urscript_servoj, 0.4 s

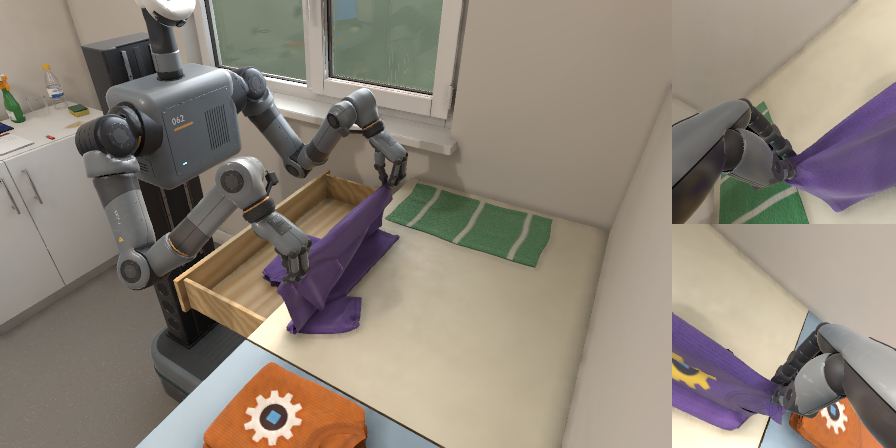R joints 22 20 -16 124 11 -104 30, 543 -176 318, -1 0 -100, 100 0 -1, 0, tips 17 36 124, 24 52 125, 6 54 126, -13 47 121. L joints 17 20 -4 126 16 -103 19, 537 254 316, -1 0 -100, -100 0 1, 0, tips 16 -38 124, 24 -53 125, 6 -53 125, -13 -47 121. Torso joints 602. Base. Camera 997 -703 911, -45 69 -57, 84 54 -2
servoj([0.3837, 0.3445, -0.2860, 2.1725, 0.2001, -1.8225, 0.5229]) # right
rq_move(254) # right
set_thumb([0.017, 0.036, 0.124]) # right
set_index([0.024, 0.052, 0.125]) # right
set_middle([0.006, 0.054, 0.126]) # right
set_ring([-0.013, 0.047, 0.121]) # right
servoj([0.2995, 0.3517, -0.0653, 2.1951, 0.2706, -1.8059, 0.3319]) # left
rq_move(255) # left
set_thumb([0.016, -0.038, 0.124]) # left
set_index([0.024, -0.053, 0.125]) # left
set_middle([0.006, -0.053, 0.125]) # left
set_ring([-0.013, -0.047, 0.121]) # left
set_torso([0.602])
set_base([0.000, 0.000, 0.0000])

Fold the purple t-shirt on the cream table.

servoj([0.3716, 0.3428, -0.2842, 2.2157, 0.2006, -1.8595, 0.5256]) # right
rq_move(255) # right
set_thumb([0.022, 0.077, 0.102]) # right
set_index([0.022, 0.026, 0.112]) # right
set_middle([0.006, 0.040, 0.118]) # right
set_ring([-0.013, 0.047, 0.120]) # right
servoj([0.2849, 0.3494, -0.0611, 2.2400, 0.2732, -1.8418, 0.3355]) # left
set_thumb([0.023, -0.080, 0.101]) # left
set_index([0.022, -0.029, 0.113]) # left
set_middle([0.006, -0.040, 0.118]) # left
set_base([0.000, 0.000, 0.0003])
